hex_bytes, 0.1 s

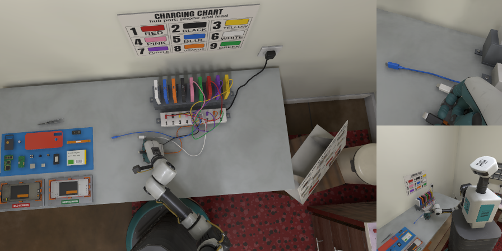R -208 1263 96, -44 89 -8, -9 4 99, 2, tips 18 34 106, 18 58 107, 7 43 69, -10 41 61, -21 40 55. Base. Camera 2091, -1 99 17, 100 1 0

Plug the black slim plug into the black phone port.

7F97FF80B7BA8057FDFFF800800800800800800800800800800800800800800800800800800
